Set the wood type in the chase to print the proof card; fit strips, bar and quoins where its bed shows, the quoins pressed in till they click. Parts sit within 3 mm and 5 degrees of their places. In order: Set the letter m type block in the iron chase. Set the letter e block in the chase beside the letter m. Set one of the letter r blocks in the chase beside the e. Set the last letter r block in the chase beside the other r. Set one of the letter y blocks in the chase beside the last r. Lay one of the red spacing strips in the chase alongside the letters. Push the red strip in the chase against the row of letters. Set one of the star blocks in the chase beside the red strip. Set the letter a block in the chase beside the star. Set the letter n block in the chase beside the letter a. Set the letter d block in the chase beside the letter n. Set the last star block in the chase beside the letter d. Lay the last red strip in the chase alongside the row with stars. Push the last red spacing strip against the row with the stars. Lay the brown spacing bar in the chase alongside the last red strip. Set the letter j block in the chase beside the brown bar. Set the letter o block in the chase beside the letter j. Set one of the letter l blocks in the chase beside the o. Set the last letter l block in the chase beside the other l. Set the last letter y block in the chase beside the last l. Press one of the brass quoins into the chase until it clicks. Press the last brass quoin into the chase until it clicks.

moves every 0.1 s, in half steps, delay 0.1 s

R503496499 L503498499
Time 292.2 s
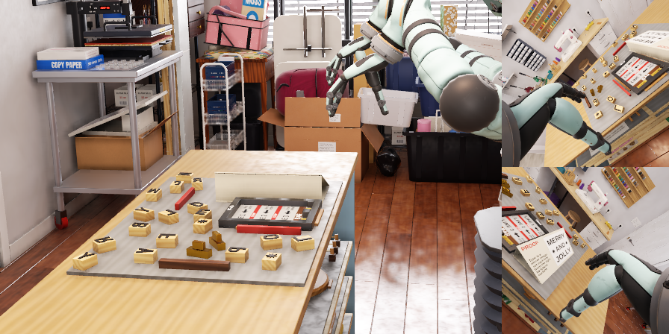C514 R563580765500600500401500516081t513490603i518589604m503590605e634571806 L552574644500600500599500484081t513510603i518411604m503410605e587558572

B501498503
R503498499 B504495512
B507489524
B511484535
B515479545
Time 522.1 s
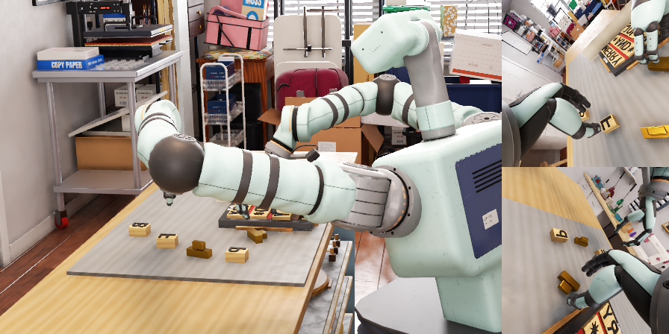C514 R506629673500600500407500464051t512508605i517571606m504571605e587580731 L461619660492600499506499400042t512488604i517434605m503433605e473574565

R599440594 L630520525492474553500
R602464597 L629542527490472554500e506458638
R598484596 L624560529490474552500
R590496589 L614566527490476548500
R565498564 L583550519493482536500
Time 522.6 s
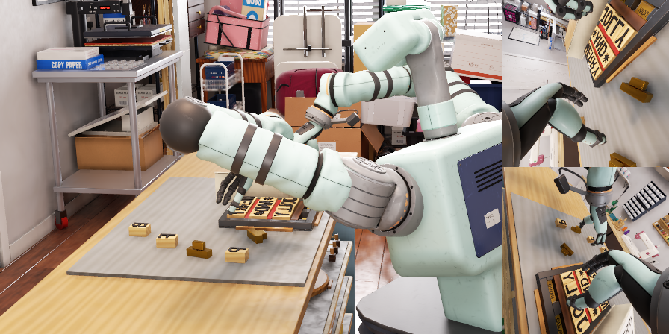C514 R531619698499600500407499464052t512507605i517572606m503572605e622578740 L493630667448584483529499404064t512499604i517422605m503422605e480564605

R540496535 L548526508496490522500
R517496511 L520510497496496509500
L504500495499498502500
hold
hold
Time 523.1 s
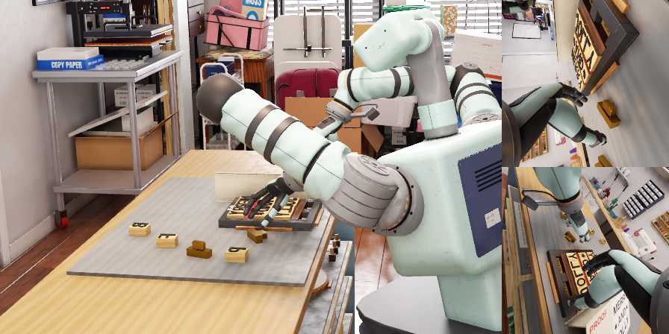C514 R539619705500600500407500464052t512507605i517572606m503572605e629579739 L502636669437574477536501407064t512499604i517422605m503422605e488562619

hold
hold
L501498496
R498496495
hold
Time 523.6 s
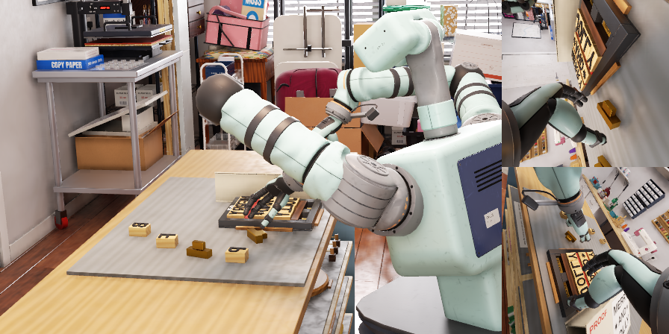C514 R539619706500600500407500464052t512507605i517572606m503572605e629579739 L502636669437574477535500406064t512499604i517422605m503422605e488562619

R500498496
R501498496
hold
L501502496
L500514494498500499500
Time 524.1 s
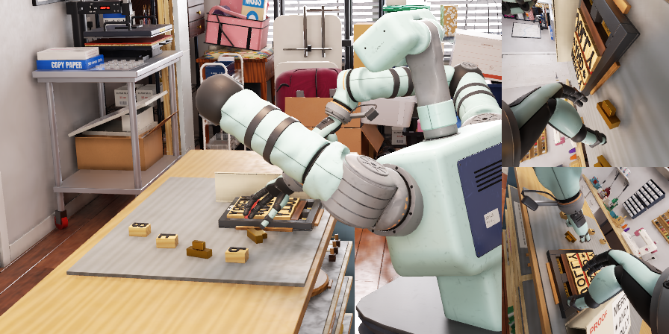C514 R539619705500600500407500464052t512507605i517572606m503572605e628579740 L502636669437574477535500407064t512499604i517422605m503422605e488562619

L498522493
L500524496
L501522498
L501516498
L501508498
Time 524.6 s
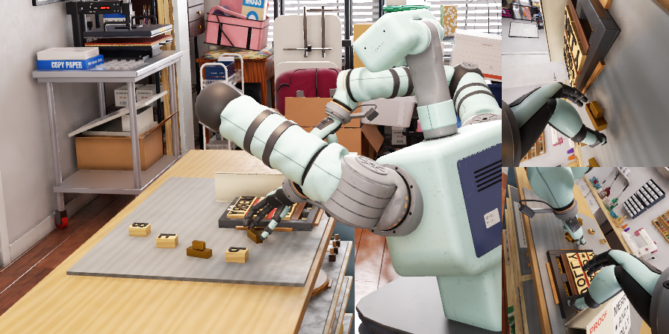C514 R539619705500600500407500464052t512507605i517572606m503572605e628579740 L502643669438574476535499407064t512499604i517422605m503422605e487566622

hold
hold
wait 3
L500498496
hold
hold
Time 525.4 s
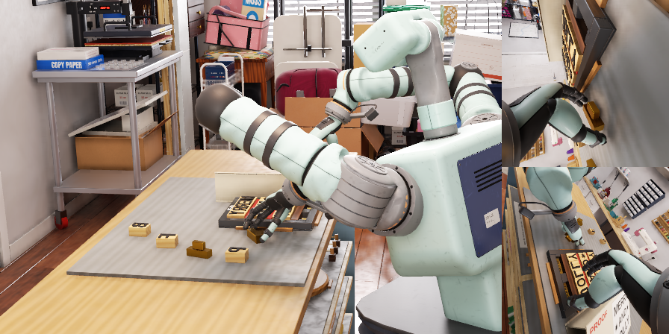C514 R539619705500600500407500464052t512507605i517572606m503572605e628579740 L501643669438574476535499406064t512499604i517422605m503422605e487566622

L501496498
hold
Lt500497500i500502500m501503500
Lt500495500i500504500m501505500
Lt500495500i500504500m500505500
Lt500495500i500504500m500505500
Lt500495500i500504500m500505500
Lt500495500i500504500m500505500
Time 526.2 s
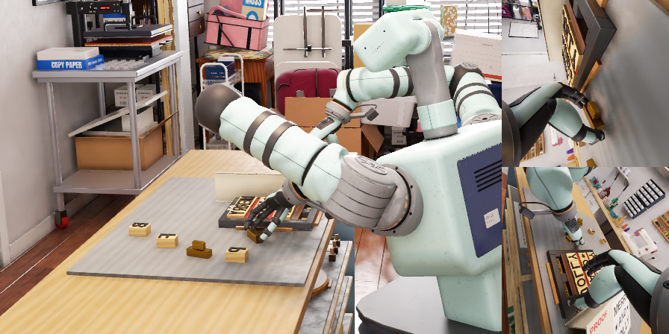C514 R539619705500600500407500464052t512507605i517572606m503572605e628579740 L501643669438574476535499406052t512493604i517428605m504429605e487566622

Lt500495500i500504500m500505500
Lt500501500i500505500m500502500
Lt500501500i500505500m500500499
Lt500497500i500501500m500501500
Lt501488499i500503499m500503499
Lt501482498i500507499m500506499
L499496497501500498500t501482498i500509499
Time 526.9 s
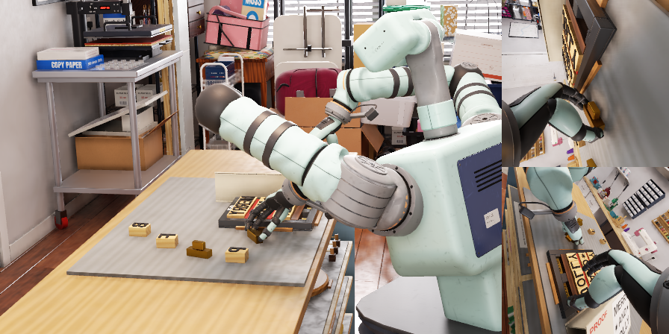C514 R539619705500600500407500464052t512507605i517572606m503572605e628579740 L501643669438574476535499406046t513490604i517432605m504432605e487566622

L499488497503500493500t501482498i500511499m500508499
L499480497507500481500
L496482494517500455500
L492488493527500431500
L488492493533500416500
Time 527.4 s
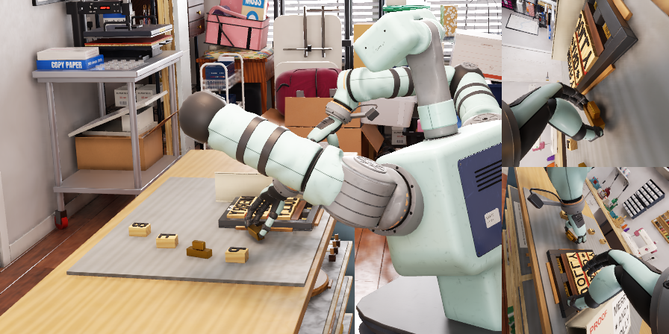C514 R539619705500600500407500464052t512507605i517572606m503572605e628579740 L502641668465593486536499407045t513490605i518432605m503432605e476571603

L485494494536500409500
L488496493537500405500
L490498494537500405500
L489500496535500411500
L488500498530498422500
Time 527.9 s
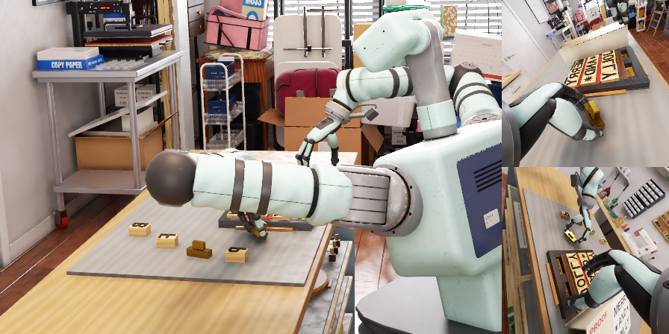C514 R539619705500600500407500464052t512507605i517572606m503572605e629579740 L501641668549586516534499406045t513490605i518432605m503432605e469587569

L489498500523496447500
L494498500513496471500
L501498498505498487500
hold
L503498499503500499500
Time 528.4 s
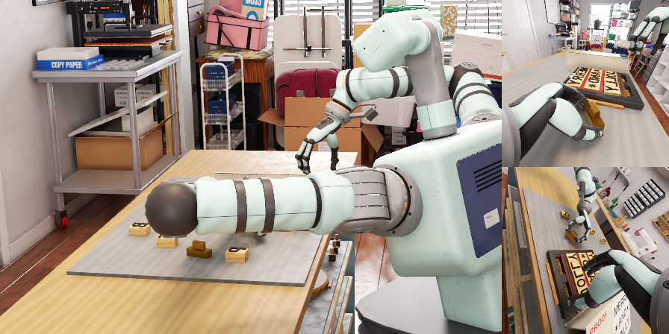C514 R538619705500600500407500464052t512507605i517572606m503572605e628579740 L500641668569567527536500407045t513490605i518432605m503432605e470595564

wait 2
L503496499
hold
L503498499
L503504499
L503506499
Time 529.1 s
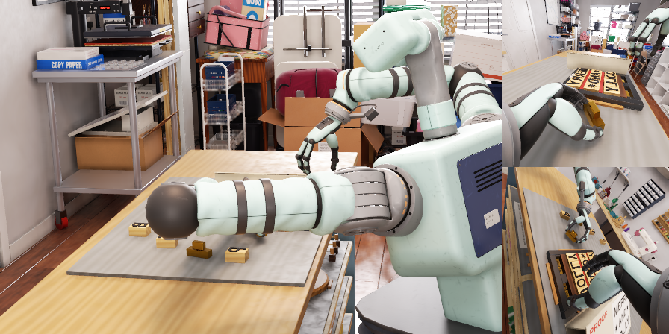C514 R539619705500600500407500464052t512507605i517572606m503572605e628579740 L500641668570566527536501407045t513490605i518432605m503432605e469596563

L503504499
L503502499
hold
hold
hold
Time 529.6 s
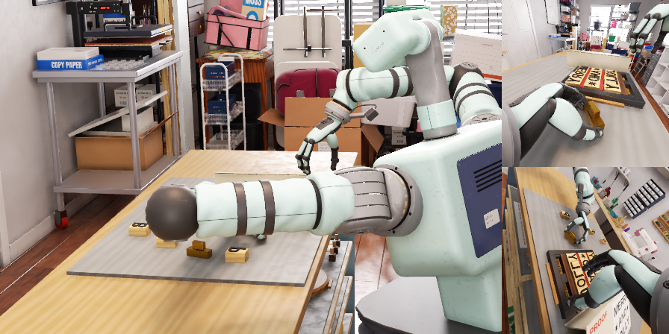C514 R538619705500600500407500464052t512507605i517572606m503572605e628579740 L500643668570566527536500407045t513490605i518432605m503432605e469596564

hold
hold
L504496501
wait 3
Lt500491499i500505499m500504499
Lt500499500i500501500m500501500
Lt500501500i500499500m500499500
Lt500501500i500498500m500498500
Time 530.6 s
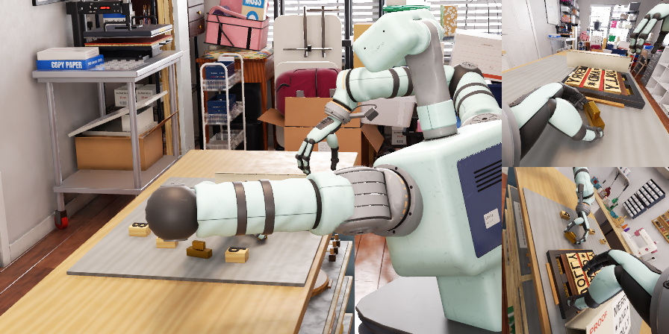C514 R538619705500600500407500464052t512507605i517572606m503572605e628579740 L501642669570566527536500407048t512492605i518431605m503431605e469596564

Lt500501500i500498500m500497500
Lt500502500i500497500m500497500
Lt500508500i500492500m500492500
Lt500507500
hold
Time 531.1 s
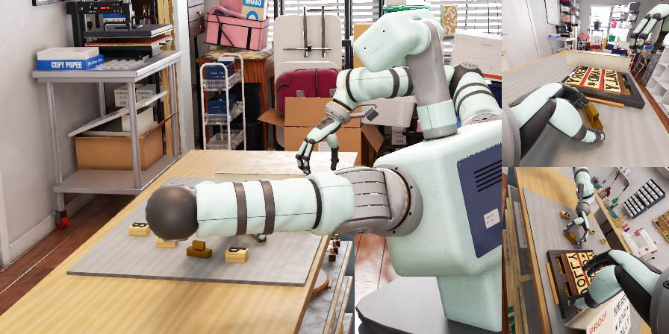C514 R539619705500600500407500464052t512507605i517572606m503572605e628579740 L501642669570566527536500407061t512498605i518424605m503424606e469596564

hold
L503492499
L503486499
L503476499
L503468499
L504464500492502514500
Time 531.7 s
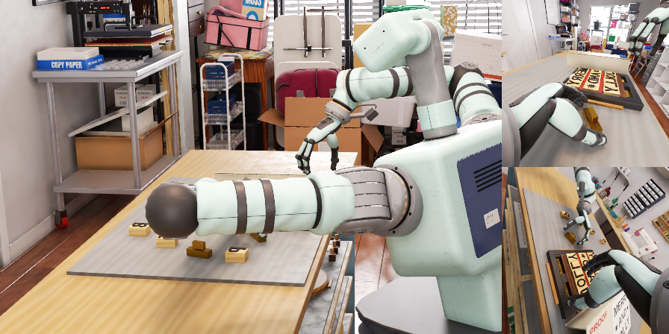C514 R538619705500600500407500464052t512507605i517572606m503572605e628579740 L501639669570567527536500407065t512499605i518422605m503422605e470594563

L509464499483502538500
L513472501475502563500
L514482503471500581500
L510490506471498581500
L507492505476498568500
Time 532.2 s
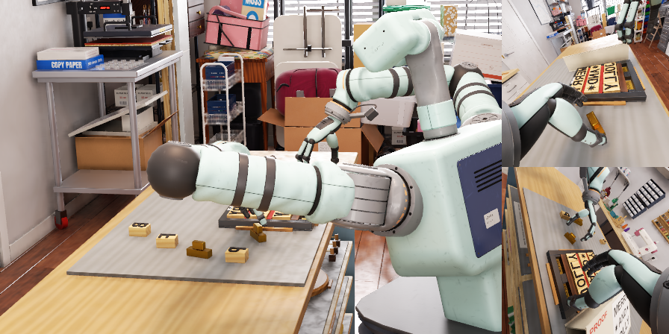C514 R539619705500600500407500464052t512507605i517572606m503572605e628579740 L501634668527596510535499406065t512499605i518422605m503422605e471576577

L506494502484500545500
hold
L501498496499500504500
hold
hold
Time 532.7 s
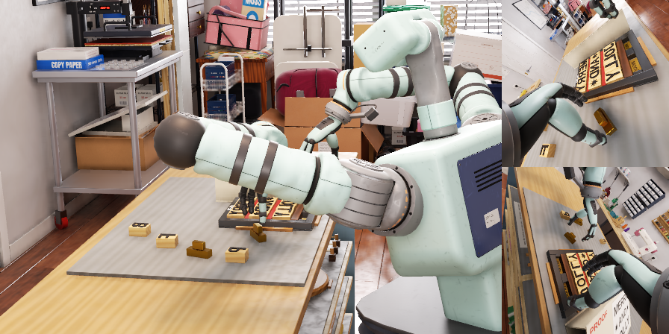C514 R539619705500600500407500464052t512507605i517572606m503572605e628579740 L501633669500600500536500407065t512499605i518422605m503422605e472572584

hold
R505498510t500502500i500498500m500497500 L488492487500514500500t500498500i500503500m500503500
R508498524t500508500i500493500m500492500 L470488473500530500500t500493500i500509500m500508500
R513496550t500511500i500489500m500488500 L445490453498548499500t500489500i500513500m500512500
R517496577t500504500i500495500m500496500 L427496439498562499500t500489500i500512500m500512500
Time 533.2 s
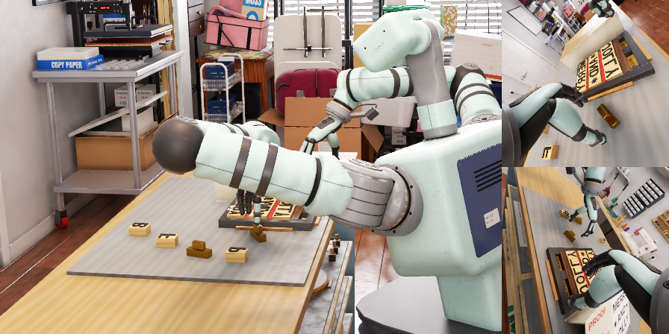C514 R540619710500600500407500464043t512511605i517567606m503567605e632579739 L496632665500600500520499402055t512496605i518428605m503427605e472574572

R522496597t501505499i500497499m500498500 L416498435500570500500t500490500i500510500m500512500
R526498611t500502500i500496500m500497500 L412502434501576503500t500490500i500505500m500505500
R526498620t500504500e513508499 L426506443502566501500t500501500i500501500m500501500
R527498624i500498500m500499500e502506501 L449510461500548500500t501496499i500505499m500503499
R526498620t501510498i500494498m500497499 L475510477500528500500t500498500i500502500m500502500
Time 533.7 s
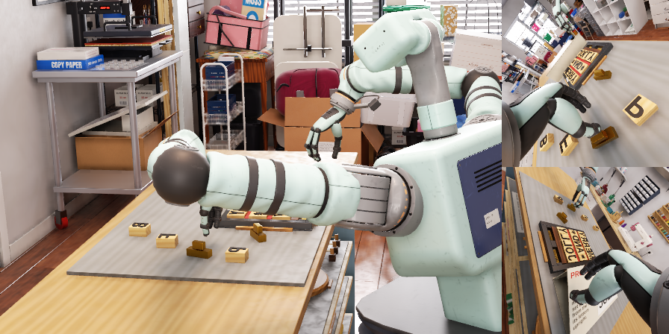C514 R545619739500600500407500463029t513518605i517560606m503560605e638582739 L475633648501600500460501408033t512485605i518439605m503438606e474581556

R527498612t500502500i500498500m500499500 L493504491t500495499i500502500m500502500
R521496583t500499500i500501500 Lt501489498i500505499m500503499
R513496548 Lt500498500i500501500m500501500
R505496521 Lt500502500i500498500m500499500
R500496504 L501498498t499504501
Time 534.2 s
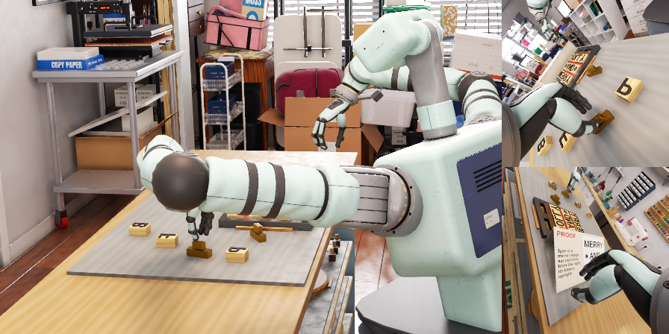C514 R551619762500600500407500464026t513520604i517559605m503559605e635584740 L473635647501600500453500412022t513477604i518444605m503442605e474581556

Lm500499500
hold
Li500499500
L501506498t500495500i500503500m500505500
L501518498499500502500
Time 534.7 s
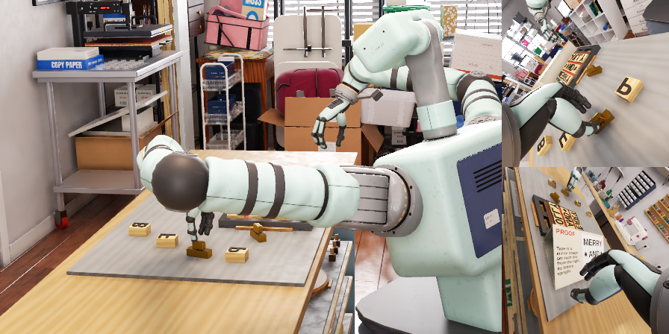C514 R550619762500600500407500464027t513519604i517559605m503559605e635584740 L473636647501600500453500412026t512480604i518441605m503442605e473582556

L501520498t500495500i500503500m500505500
L501514498t500496500i500503500m500505500
L501506498t500496500i500503500m500505500
Lt500496500i500503500m500505500
Lt500496500i500504500m500505500
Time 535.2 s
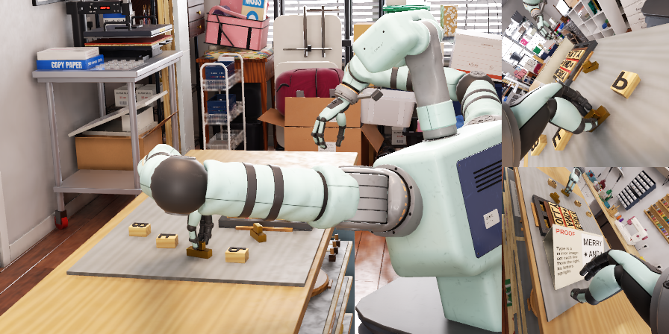C514 R550619762500600500407500464027t513519604i517559605m503559605e635584740 L472639647500600500453500412012t513473605i518446605m503450605e473583557

Lt500501500m500505500
Lt500501500i500504501m500500499
Li500504500m500499499
Li500505500
Lt500497499i500502499m500501500
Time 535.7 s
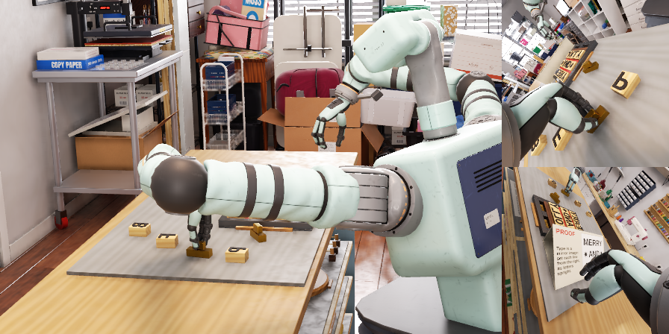C514 R550619762500600500407500464027t513519604i517559605m503559605e635584740 L472639647500600500453500412011t513474605i518451606m503451605e473583557

L504488500500498500500t501487496i500507497m500504499
L510474506500492500500t502478492i499512495m501507497
L527458525499478502500t503475490i499515494m501508497
L548446549497460503500t503477490m501508496
L567454569492442503500i499515493m500509496
